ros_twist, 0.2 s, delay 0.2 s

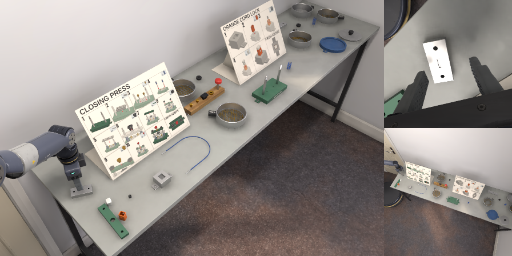R 556 -102 59, 0 0 -100, 92 39 0, 62. Base. Camera -170 -528 1060, 71 2 -71, 3 -100 0

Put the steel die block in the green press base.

twist: {linear: {x: -0.006, y: -0.001, z: 0.001}, angular: {x: 0.00, y: 0.00, z: -0.08}}
gripper: {position: 0.062}
cmd_vel: {linear: {x: 0.000, y: 0.000}, angular: {z: 0.00}}
